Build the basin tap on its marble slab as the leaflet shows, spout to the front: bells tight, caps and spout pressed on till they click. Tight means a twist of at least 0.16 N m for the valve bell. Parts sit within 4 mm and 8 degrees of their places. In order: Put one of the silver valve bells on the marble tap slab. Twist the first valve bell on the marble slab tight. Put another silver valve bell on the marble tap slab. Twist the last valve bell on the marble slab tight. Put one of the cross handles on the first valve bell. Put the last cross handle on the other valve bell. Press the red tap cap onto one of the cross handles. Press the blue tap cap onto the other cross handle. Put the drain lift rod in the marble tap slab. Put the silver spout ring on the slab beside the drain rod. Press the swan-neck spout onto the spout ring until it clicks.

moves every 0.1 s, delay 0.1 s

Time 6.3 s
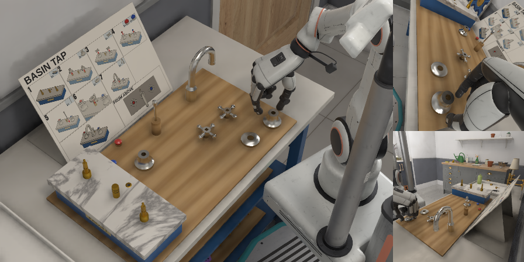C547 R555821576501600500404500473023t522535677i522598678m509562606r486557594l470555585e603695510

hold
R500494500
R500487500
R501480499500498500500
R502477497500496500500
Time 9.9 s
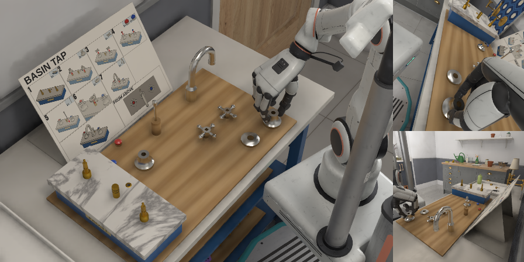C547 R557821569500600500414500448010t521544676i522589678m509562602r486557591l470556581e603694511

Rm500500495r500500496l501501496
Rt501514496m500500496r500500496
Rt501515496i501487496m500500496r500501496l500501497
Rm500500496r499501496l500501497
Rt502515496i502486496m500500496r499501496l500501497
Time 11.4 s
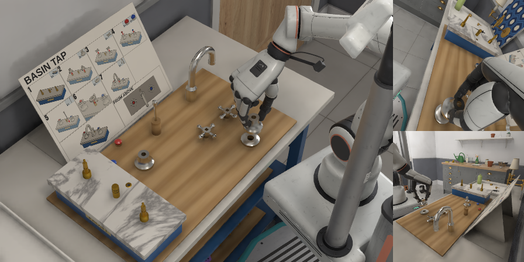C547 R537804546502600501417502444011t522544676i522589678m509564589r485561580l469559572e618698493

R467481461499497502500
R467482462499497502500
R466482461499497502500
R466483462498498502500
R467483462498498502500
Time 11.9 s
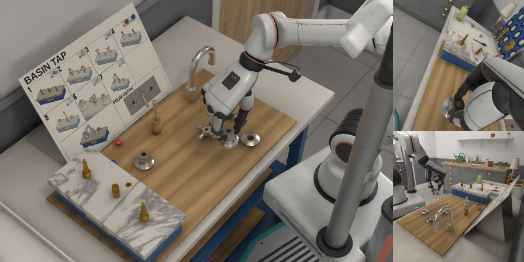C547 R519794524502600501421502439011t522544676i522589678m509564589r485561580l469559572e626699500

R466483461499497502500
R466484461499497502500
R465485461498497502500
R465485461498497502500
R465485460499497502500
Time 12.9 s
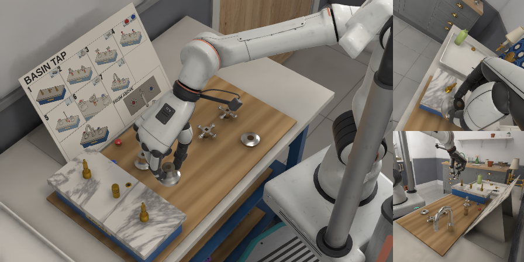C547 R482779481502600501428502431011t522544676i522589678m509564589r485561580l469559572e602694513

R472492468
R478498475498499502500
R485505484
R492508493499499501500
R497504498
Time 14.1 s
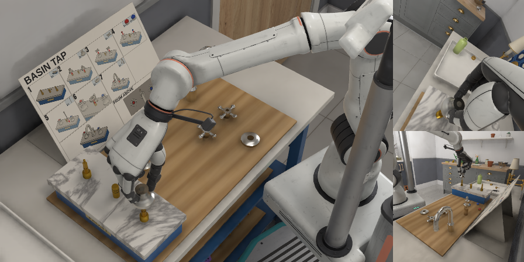C547 R471780469500600500430500428011t522544676i522589678m509564589r485561580l469559572e590695511

hold
hold
R500505501
R499512500
R499518500
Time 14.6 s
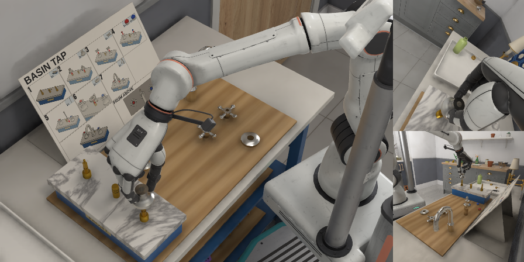C547 R471783469500600500430500428011t522544676i522589678m509564589r485561580l469559572e589695511

R500520500
R502523501
R502523501
R501521501
R501517501
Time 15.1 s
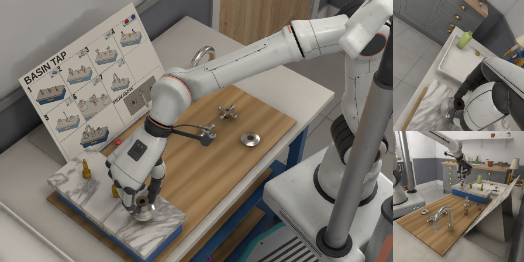C547 R470795469501600500430501428011t522544676i522589678m509564589r485561580l469559572e586696511

R501513500
R501508500
R501503501
R501500501
hold
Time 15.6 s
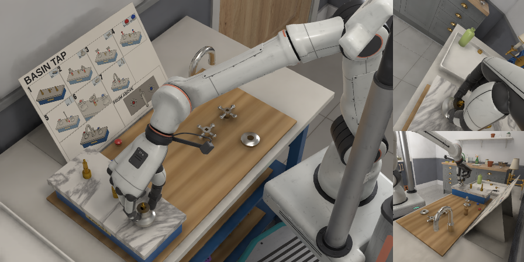C547 R471799469500600500430500428011t522544676i522588678m509564589r485561580l469559572e584696510

hold
Rt501508498i501492498m500500502r500499501l500500501
Rt500496500i500504500m500500503r500499503l500499502
Rt498495500i502505500m500499504r500499504l501499503
Rt491498500i508503500m500500504l501499503
Rt485503500i514497500m500500503r500500503
Rt483508500i516492500m500500503l501500502
Rt489509500i511491500r500500502
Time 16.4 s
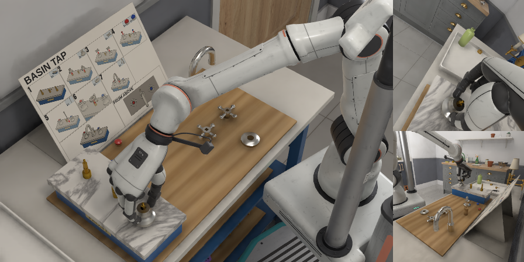C547 R470799469500600500430500428013t510542677i534590678m509564595r485559585l469558576e584696510

Rt499511500i502490499m500500502l501500502
Rt508514499i495487497r500500501
Rt512516497i492485495
Rt514511499i494491497m500500501r500499501
hold
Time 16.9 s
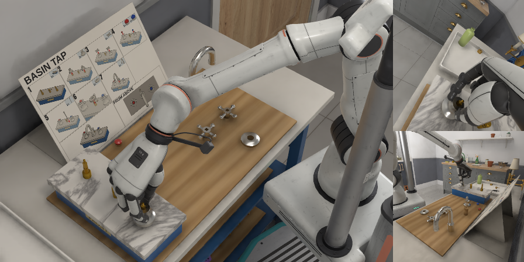C547 R470799469500600500430500428000t504551677i538579677m509564597r486560587l469558578e584696511

Rt515510498i494491496l500500501
Rt515511496i493491495r500500501
Rt516512496i492490495m500500501
Rt516514495i492489495
R501499500t515516495i493488495
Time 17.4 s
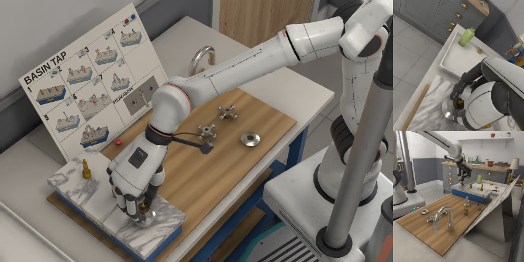C547 R470799469500600500430500428008t512545677i531585678m509564598r486559588l469558579e584696510

Rt513517494i495486495
Rt511518495
Rt505500499i498502500
Rt503497499i499505500
Rt501497499i499505500
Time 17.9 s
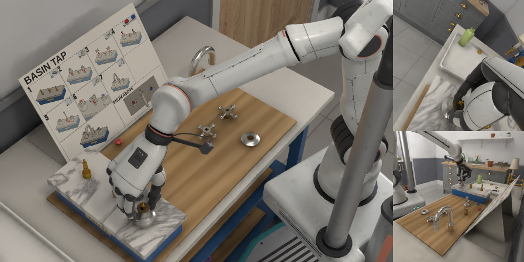C547 R470799469500600500430500428013t523542677i522589678m509564599r486559588l469558579e584696510

Rt494498500i504503500
Rt486501500i512499500
Rt481506500i517494500
Rt484509500i515491500
Rt494510500i507490499
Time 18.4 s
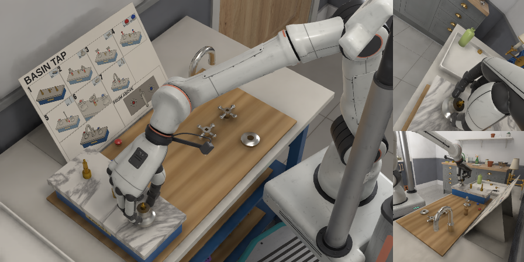C547 R470799469500600500430500428011t507543676i537589678m509564599r486559588l469558579e584696510

Rt505513500i498488498
Rt511516498i492485496
Rt514512499i493490497
Rt514511499
Rt515511498i495491496
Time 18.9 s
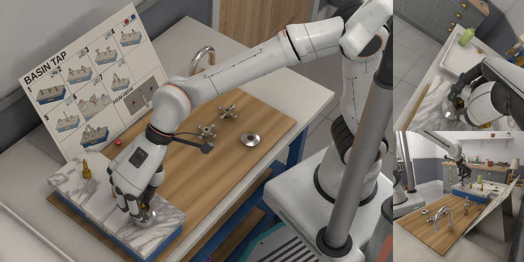C547 R470799469500600500430500428001t505549677i537580677m509564599r486559588l469558579e584696510

Rt515512497i494491496
Rt515513496i492491495
Rt516514495i492490495
Rt515516495i493488495
Rt514517494i495487495
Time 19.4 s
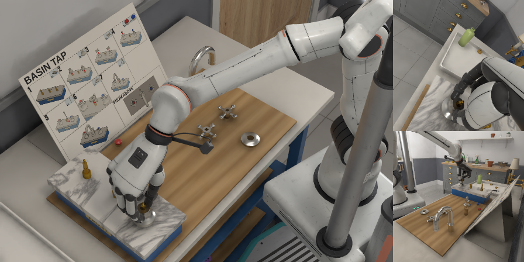C547 R470799469500600500430500428009t515544677i529586678m509564599r486559588l469558579e584696510

hold
Rt506501499i497502500
Rt503498499i498504500
Rt502497499i498506500
Rt498497500i501504500
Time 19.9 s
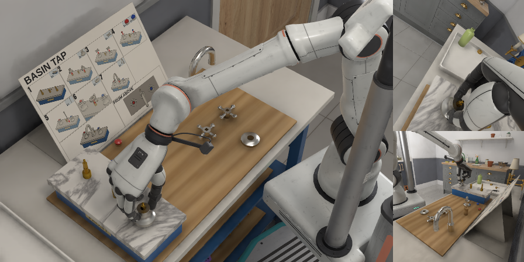C547 R470799469500600500430500428014t523542676i522590678m509564599r486559588l469558579e584696510

Rt490500500i509501500
Rt483505500i516495500
Rt482509500i517491500
Rt489510500i510491500
Rt500511500i500489499
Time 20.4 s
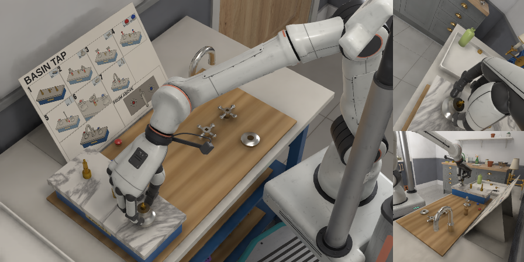C547 R470799469500600500430500428008t504546677i540586678m509564599r486559588l469558579e584696510

Rt509514499i493486497
Rt512516497i492485495
Rt514511499i495491497
Rt515510498i495491496
Rt515511498i494491496
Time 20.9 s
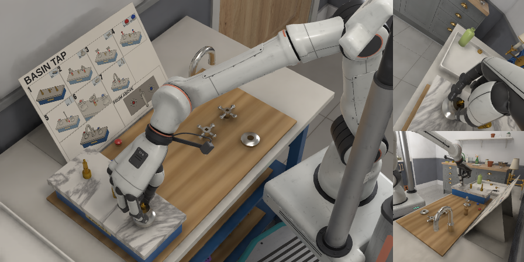C547 R470799469500600500430500428001t505549677i537580678m509564599r486559588l469558579e584696510

R501500500t515512496i492491495
Rt515513496i492490495
Rt516515495i493489495
Rt515517495i494487495
Rt513518494i496486495
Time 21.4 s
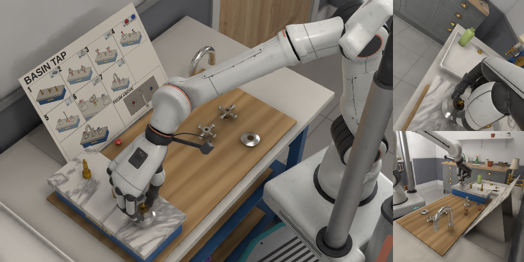C547 R470799469500600500430500428010t516544677i528587678m509564599r486559588l469558579e584696510

hold
Rt503499499i498502500
Rt502496499i498505500
Rt501496500i499505500
Rt494498500i506503500
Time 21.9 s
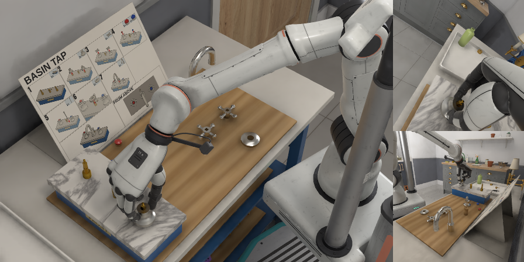C547 R470799469500600500430500428015t523541676i522591678m509564599r486559588l469558579e584696510

Rt485503500i514498500
Rt481508500i518493500
Rt485510500i513491500
Rt496511500i504490499
Rt506513499i495487497
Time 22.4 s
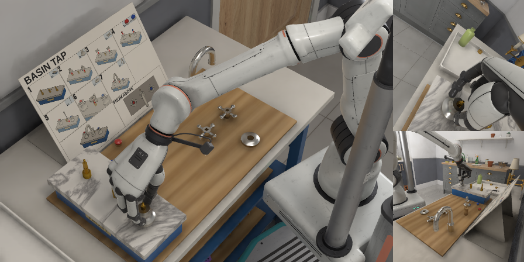C547 R470799469500600500430500428005t502548677i541585678m509564599r486559588l469558579e584696510

Rt512515498i492485496
Rt514511499i494490497
Ri495491497
Rt515511498i494491496
Rt515512496i493491495
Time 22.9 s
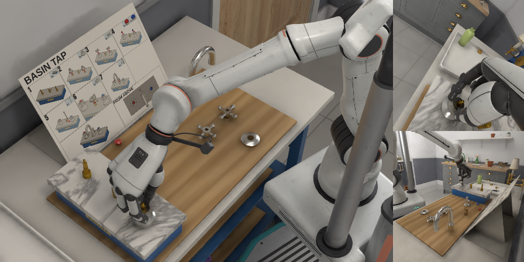C547 R470799469500600500430500428002t506549677i537581678m509564599r486559588l469558579e584696510

Rt516513496i492490495
Rt516514495i493489495
Rt515516495i493488495
Rt514518494i495486495
Ri497485495
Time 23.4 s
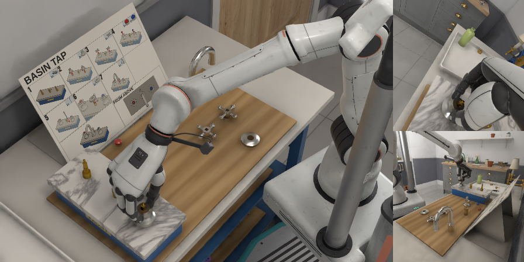C547 R470799469500600500430500428011t519543677i526587678m509564599r486559588l469558579e584696510

Rt504501499i498501500
Rt502498499i499504500
Rt501497499i499505500
Rt496498500i503503500
Rt487500500i510500500
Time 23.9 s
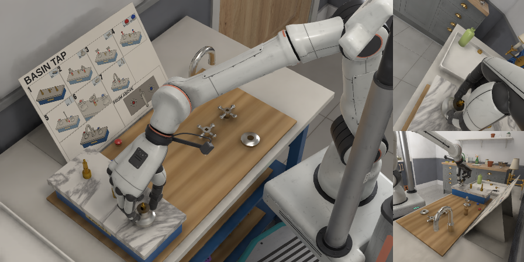C547 R470799469500600500430500428016t524541676i522592678m509564599r486559588l469558579e584696510

Rt481505500i516495500
Rt482509500i516492500
Rt491510500i508491499
Rt503512499i499489498
Rt511515498i493485496
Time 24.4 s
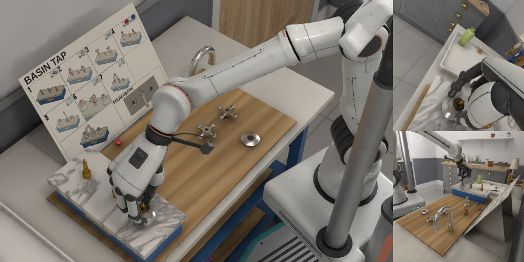C547 R470799469500600500430500428003t502549677i541583678m509564599r486559588l469558579e584696510

Rt513515498i493486496
Rt514510499i495491497
Rt514510498i494491496
Rt515510498i493491496
Rt516512496i493491495
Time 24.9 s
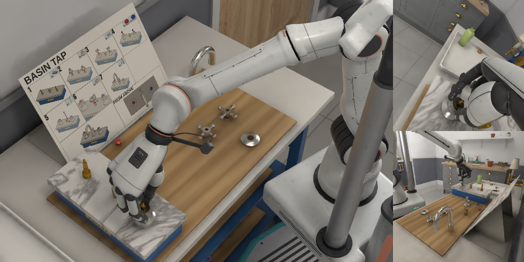C547 R470799469500600500430500428002t506549677i536581678m509564599r486559588l469558579e584696510

Rt517513496i493490495
Rt517515495i493488495
Rt515516495i493487495
Rt513518494
Rt510519494
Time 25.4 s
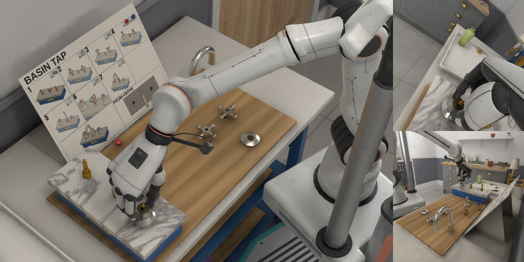C547 R470799469500600500430500428011t520543677i524588678m509564599r486559588l469558579e584696510

Rt503499499i499503500
Rt501496499i499505500
Rt498496500i500505500
Rt491498500i507502500
Rt483503500i514497500
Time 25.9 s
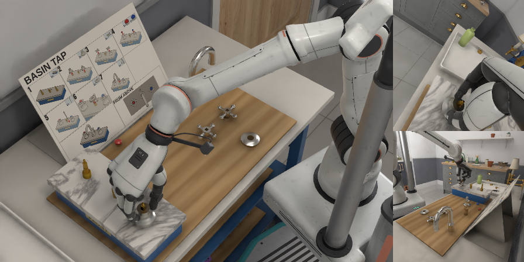C547 R470799469500600500430500428017t523540676i522593678m509564599r486559588l469558579e584696510

Rt481508500i517492500
Rt487510500i512491500
Rt498511500i503490499
Rt508514499i495487497
Rt512516498i492485496
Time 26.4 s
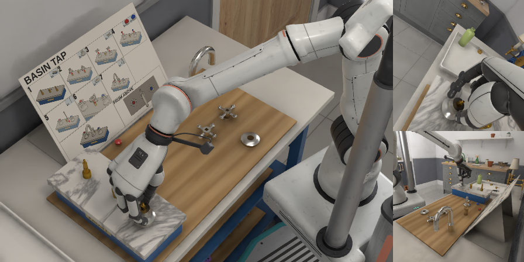C547 R470799469500600500430500428001t503550677i540581677m509564599r486559588l469558579e584696510

Rt514511499i494491497
hold
Rt515511498i494491496
Rt515512496i493491495
Rt516512496i493490495
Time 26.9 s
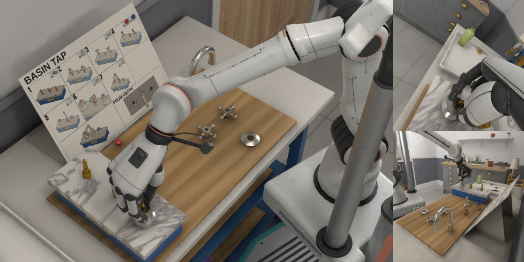C547 R470799469500600500430500428003t508548677i535582678m509564599r486559588l469558579e584696510

R501500500t516514495i493489495
Rt515516495i493488495
Rt514517494
hold
Rt505500499i498502500
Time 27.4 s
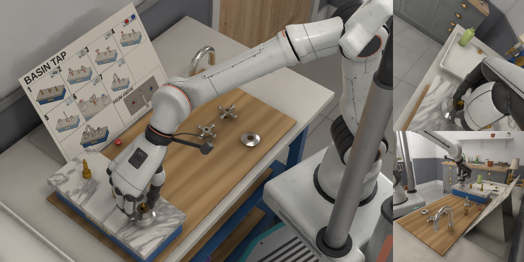C547 R470799469500600500430500428011t520543677i523588678m509564599r486559588l469558579e584696510

Rt503497499i498505500
Rt502496500
Rt495498500i504503500
Rt486501500i512499500
Rt481507500i517494500
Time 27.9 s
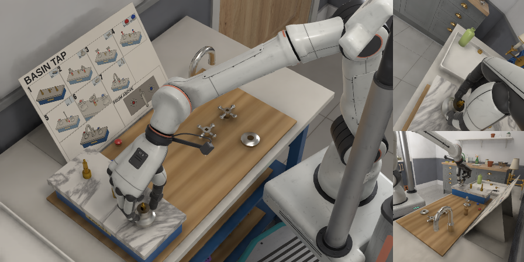C547 R470799469500600500430500428017t520540676i525593678m509564599r486559588l469558579e584696510

Rt484509500i515491500
Rt494510500i507490499
Rt504513499i497488498
Rt511516498i492485496
Rt514512499i493490497
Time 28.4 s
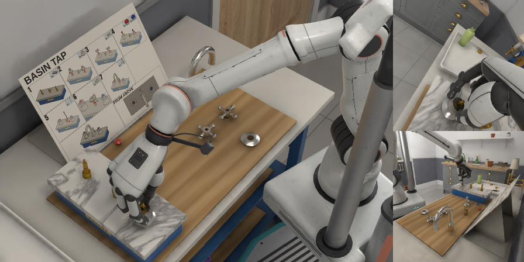C547 R470799469500600500430500428000t504550677i539579677m509564599r486559588l469558579e584696510

Rt514511499
Rt515511498i495492496
Rt515512497i494491496
Rt516513496i493491495
Rt515514495i492490495
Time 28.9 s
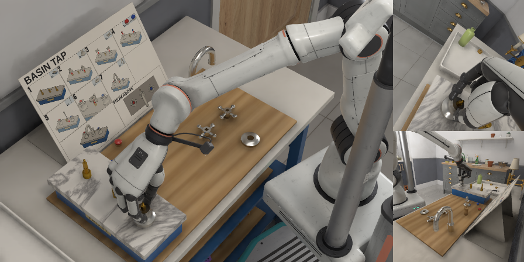C547 R470799469500600500430500428005t509546677i534583678m509564599r486559588l469558579e584696510

Rt515516495i493488495
Rt513517494i494487495
Rt512518495
Rt505501499i497502500
Rt503498499i499504500
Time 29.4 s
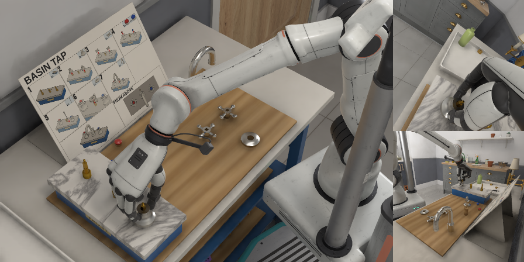C547 R470799469500600500430500428011t522543677i522587677m509564599r486559588l469558579e584696510

Rt502496499i499505500
Rt498497500i501504500
Rt490500500i509501500
Rt482505500i516496500
Rt481509500i517491500
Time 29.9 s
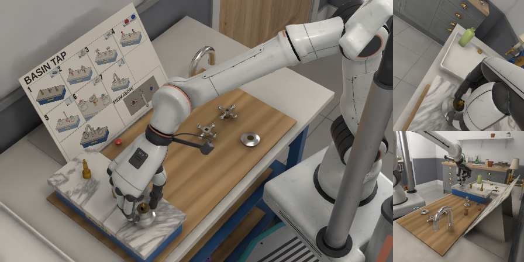C547 R470799469500600500430500428016t517540676i528592678m509564599r486559588l469558579e584696510

Rt489510500i510491500
Rt500512499i500489498
Rt510514499i494486497
Rt512516498i492485496
Rt514511499i494491497
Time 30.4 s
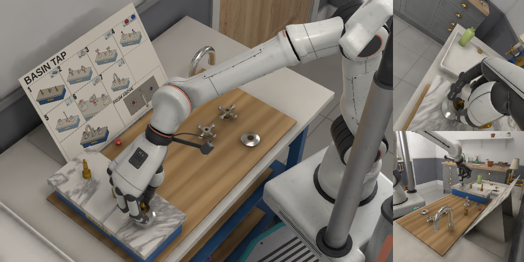C547 R470799469500600500430500428000t504550677i539579677m509564599r486559588l469558579e584696510

Rt514510498
Rt515511498i494492496
Rt515512496i493491495
R501500500t516513496i492490495
Rt516515495i493489495
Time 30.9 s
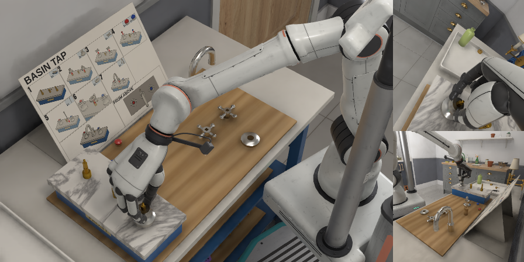C547 R470799469500600500430500428007t510546677i533584678m509564599r486559588l469558579e584696510

Rt515517495i494487495
Rt513518494i496486495
hold
Rt504500499i498503500
Rt502497499i498506500
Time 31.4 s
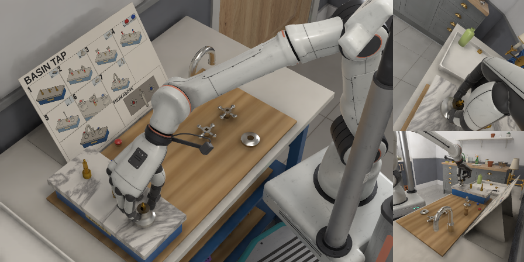C547 R470800469500600500430500428011t522543677i523587678m509564599r486559588l469558579e584696510

Rt500497499i499505500
Rt493498500i505503500
Rt485502500i514498500
Rt481507500i518493500
Rt486510500i514491500
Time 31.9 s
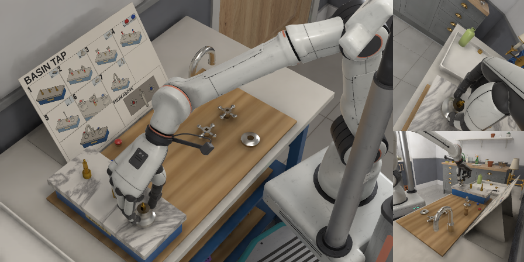C547 R470799469500600500430500428015t512541676i532591678m509564599r486559588l469558579e584696510

Rt496511500i504490499
Rt506513499i495487497
Rt512516498i492485496
Rt514511499i494490497
Ri495491497
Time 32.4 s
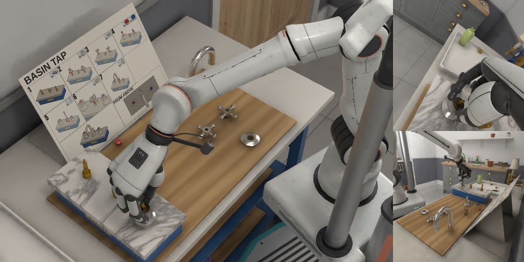C547 R470799469500600500430500428000t504550677i538579677m509564599r486559588l469558579e584696510

Rt514511498i494491496
Rt515512497i493491496
Rt516513496i492490495
Rt516514495i492489495
Rt515516495i493488495
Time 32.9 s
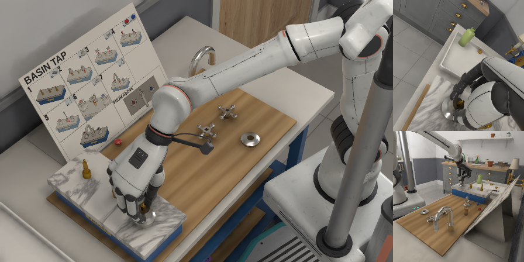C547 R470799469500600500430500428008t512545678i531585678m509564599r486559588l469558579e584696510

Rt513518494i495486495
Rt511519494
Rt504501499i498502500
Rt502498499i499504500
R502499500t501497499i499505500
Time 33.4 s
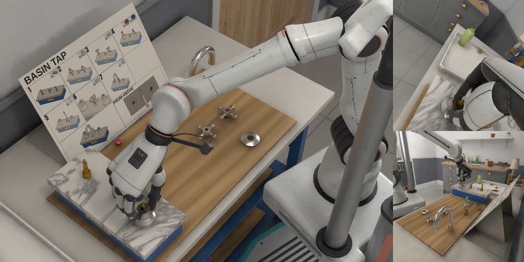C547 R470800469500600500430500428013t523542677i522589678m509564599r486559588l469558579e584696510

Rt496498500i503503500
Rt488500500i511500500
Rt482505500i517495500
Rt483509500i516492500
Rt491510500i508491499
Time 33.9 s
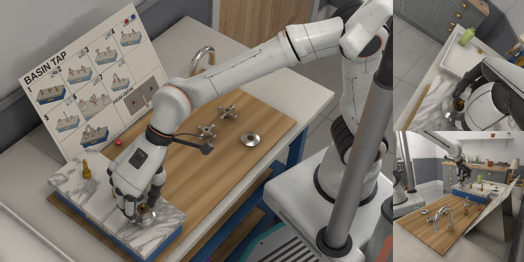C547 R470799469500600500430500428012t508543677i536589678m509564599r486559588l469558579e584696510

Rt502512499i499489498
Rt510515498i493486496
Rt512516498i492486496
Rt513510499i494491497
Rt515510498
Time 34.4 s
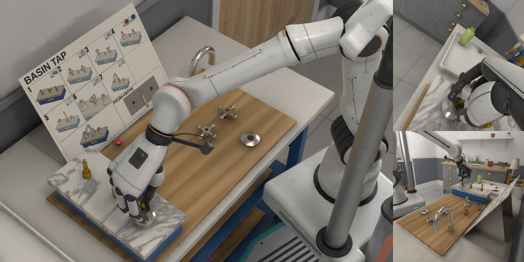C547 R471799469500600500430500428000t504551677i537580678m509564599r486559588l469558579e584696510

Rt516511498i494491496
Rt516512496i493490495
Rt516513496i492490495
Rt516515495i493488495
Rt514517495i493487495
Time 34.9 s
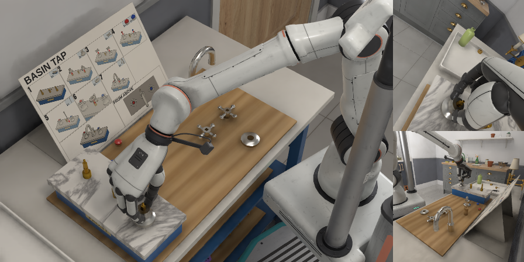C547 R470800469500600500430500428009t514544677i530586678m509564599r486559588l469558579e584696510

Rt512518494
hold
Rt502499499i499503500
Rt499495499i499506500
Rt496496500i500505500
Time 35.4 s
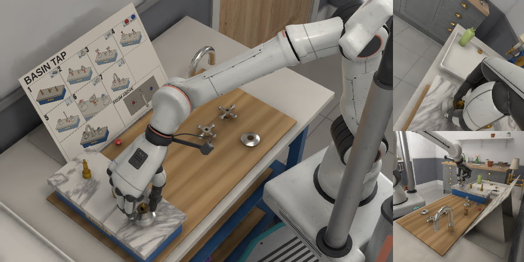C547 R470800469500600500430500428012t525543677i522589678m509564599r486559588l469558579e584696510

Rt490498500i507502500
Rt483503500i515497500
Rt481508500i517492500
Rt487510500i512491500
Rt498511500i502490499
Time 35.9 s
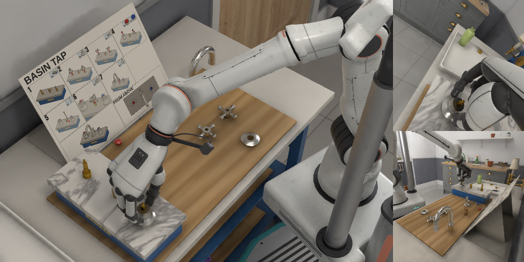C547 R470799469500600500430500428009t504545677i539587678m509564599r486559588l469558579e584696510

Rt508514499i495487497
Rt512515498i492485496
Rt514510499i495490497
Rt514510498i495491496
Rt515510498i494491496
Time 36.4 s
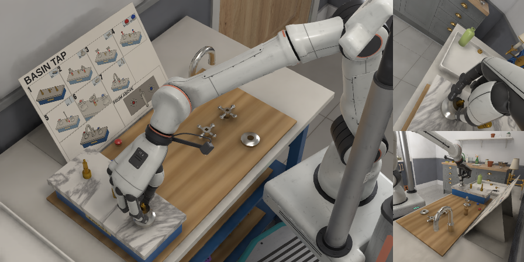C547 R470799469500600500430500428001t505550677i538580678m509564599r486559588l469558579e584696510

Rt515511497i493491495
Rt516513496i492490495
Rt516514495i492489495
Rt516515495i493487495
Rt514517495i495486495
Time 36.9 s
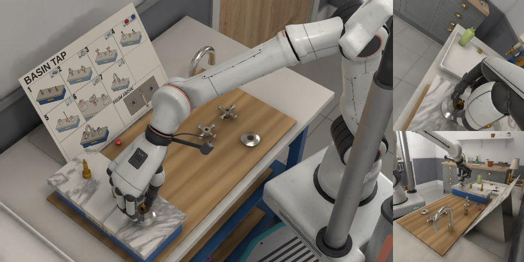C547 R470800469500600500430500428009t514544677i527587678m509564599r486559588l469558579e584696510

Rt512518494
Rt505500499i498502500
Rt502497499i499504500
Rt500496500i499505500
Rt494498500i504503500
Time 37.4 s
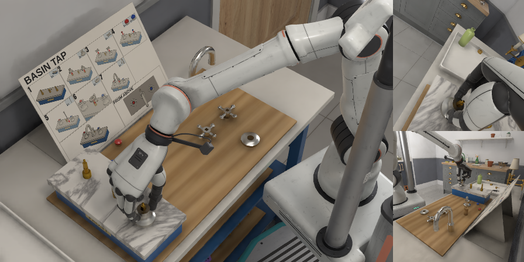C547 R470799469500600500430500428014t524541676i521591678m509564599r486559588l469558579e584696510

Rt486501500i512499500
Rt481507500i517494500
Rt484509500i516491500
Rt494510500i507490499
Rt505513499i498488497
